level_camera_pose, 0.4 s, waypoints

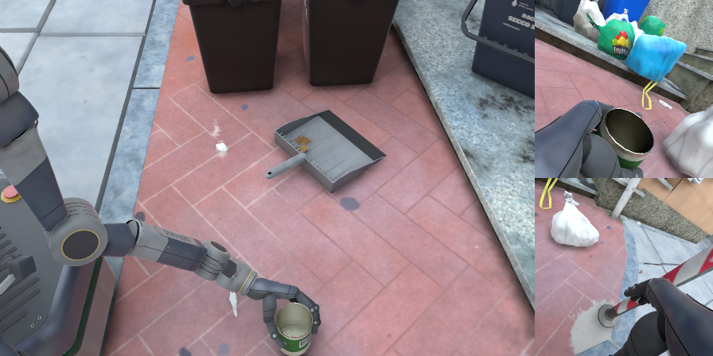R -330 730 176, 0 100 0, 70 0 -71, 96, tips 15 -12 123, 21 106 124, 4 106 125, -13 107 122, -28 104 102. L 48 968 354, 36 40 -84, -93 7 -37, 58, tips 16 -9 124, 21 -81 125, 4 -83 125, -12 -85 122, -27 -88 109. Camera 1040, -1 79 62, 100 1 0
R418682294500600500570500429096t500500500i500500500m500500500r500500500l500500500 L512742338536540416407507463058t500500500i500500500m500500500r500500500l500500500

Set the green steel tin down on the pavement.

L512744338536540416407506463055t501501500i500501500m500502500r500501500l500501500
